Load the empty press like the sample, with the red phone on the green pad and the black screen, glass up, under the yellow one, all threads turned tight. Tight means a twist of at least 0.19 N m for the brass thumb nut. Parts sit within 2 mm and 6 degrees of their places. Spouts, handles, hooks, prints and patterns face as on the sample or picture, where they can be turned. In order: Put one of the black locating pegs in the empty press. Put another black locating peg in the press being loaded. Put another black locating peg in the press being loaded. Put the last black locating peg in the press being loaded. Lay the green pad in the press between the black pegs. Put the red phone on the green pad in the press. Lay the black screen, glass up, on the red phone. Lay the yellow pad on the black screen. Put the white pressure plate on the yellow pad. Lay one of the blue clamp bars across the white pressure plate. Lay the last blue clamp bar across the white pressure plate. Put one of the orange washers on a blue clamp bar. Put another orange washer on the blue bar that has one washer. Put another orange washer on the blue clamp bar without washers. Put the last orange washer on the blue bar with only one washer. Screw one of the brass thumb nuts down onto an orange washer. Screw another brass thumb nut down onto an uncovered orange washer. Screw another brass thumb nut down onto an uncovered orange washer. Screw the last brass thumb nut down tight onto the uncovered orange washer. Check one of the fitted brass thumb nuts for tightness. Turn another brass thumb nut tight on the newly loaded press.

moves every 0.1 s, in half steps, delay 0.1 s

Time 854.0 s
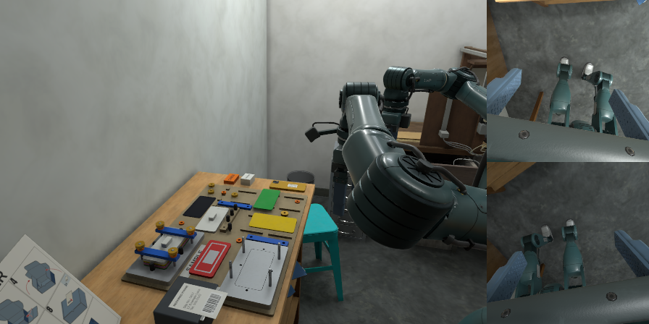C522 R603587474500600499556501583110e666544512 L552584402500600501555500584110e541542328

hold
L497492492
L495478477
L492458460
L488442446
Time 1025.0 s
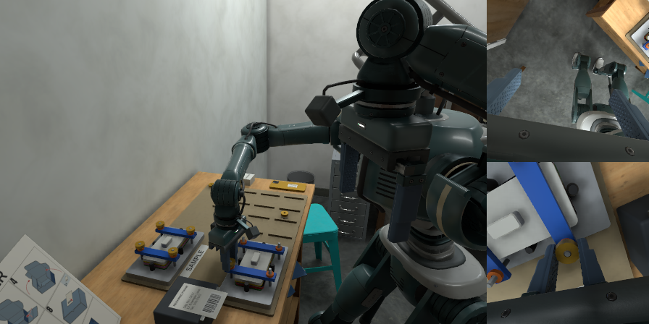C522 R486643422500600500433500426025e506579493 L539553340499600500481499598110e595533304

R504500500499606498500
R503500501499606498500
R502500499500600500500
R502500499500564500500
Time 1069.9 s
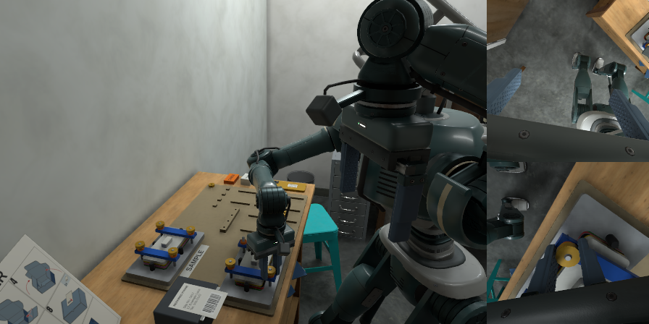C522 R512644413500600500411500454026e511600488 L539553340499600500481499598110e595533304

R500506500
R500502500499506498511
hold
R500500500500504500500
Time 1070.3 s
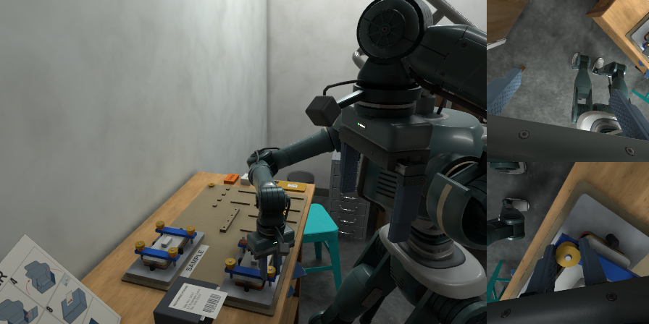C522 R512644413500600500411500455032e511600488 L539553340499600500481499598110e595533304

hold
R500496500500500500500
R498480501500494500500
R497460506500486500500
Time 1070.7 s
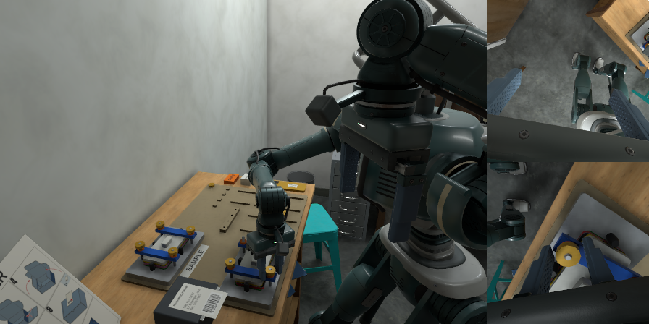C522 R512644413500600500411500455037e511600488 L539553340499600500481499598110e595533304

R489458529500482500500
R478468558500482500500
R470476581500482500500
R468480594502482499500
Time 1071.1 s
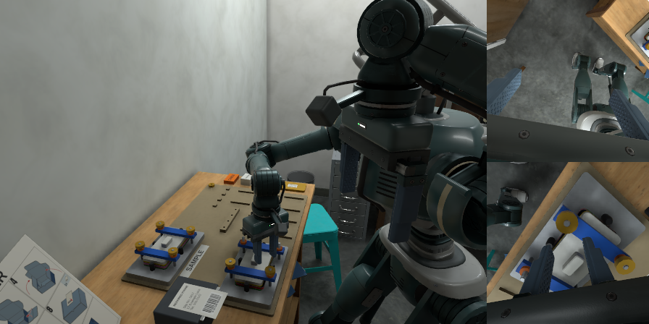C522 R508635422500600499417499444037e510595494 L539553340499600500481499598110e595533304

R465482600502482499500
R463484601500484500500
R463486601500484500500
R465486600502482499500
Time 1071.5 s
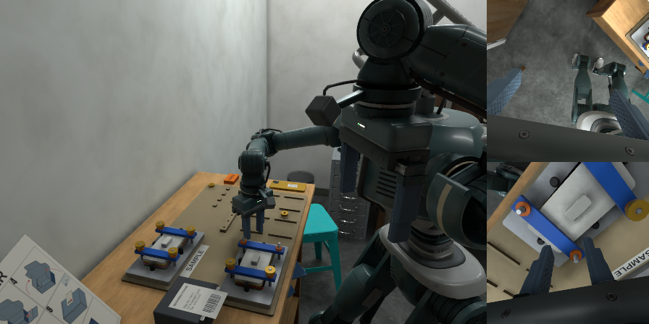C522 R501632443500600499425499434037e514591514 L539553340499600500481499598110e595533304

R463488601502482499500
R462488602500482500500
R464488603500482500500
R463488601502482499500
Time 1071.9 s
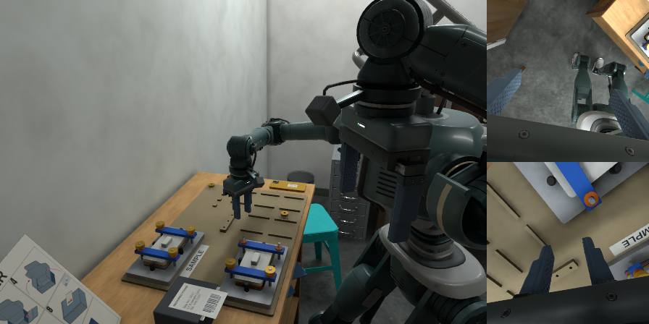C522 R492628468500600499436499423037e526585535 L539553340499600500481499598110e595533304

R463490601502482499500
R463490601501482502500
R463490601501482502500
R463490601502482499500
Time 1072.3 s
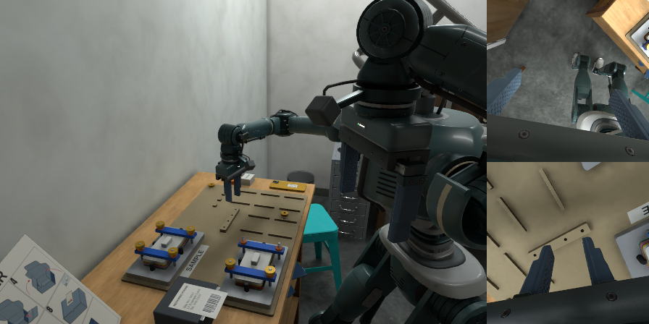C522 R484626490499600499446499416037e536581544 L539553340499600500481499598110e595533304

R463492601502482499500
R463492601500482500500
R463490601500482500500
R463490601502482499500
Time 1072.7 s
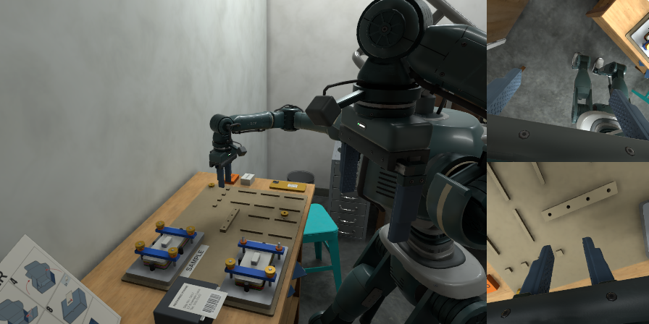C522 R476624512500600499458499409037e541578549 L539553340499600500481499598110e595533304

R463490601503482501500
R464490603501482502500
R463490601500482500500
R463492601500482500500
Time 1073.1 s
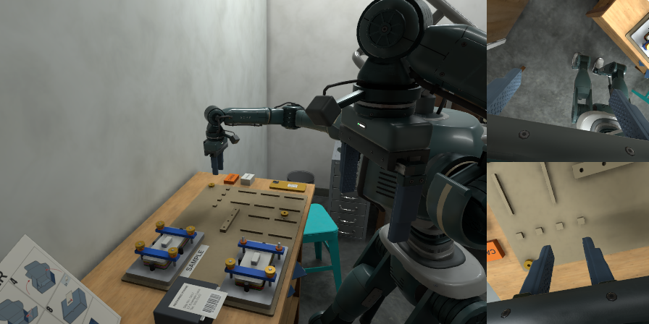C522 R469622534500600499470499405037e541577549 L539553340499600500481499598110e595533304

R462492600503482501500
R462490600503482501500
R465490591502480499500
R470492577502482499500
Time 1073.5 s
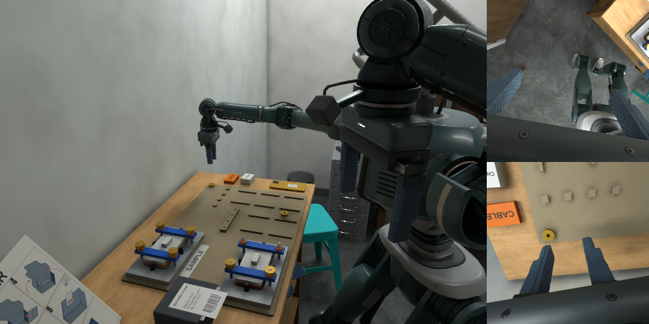C522 R461620555500600499483499401037e534576544 L539553340499600500481499598110e595533304

R478494558501482502500
R484496541501482502500
R491498521503488501500
R494498506
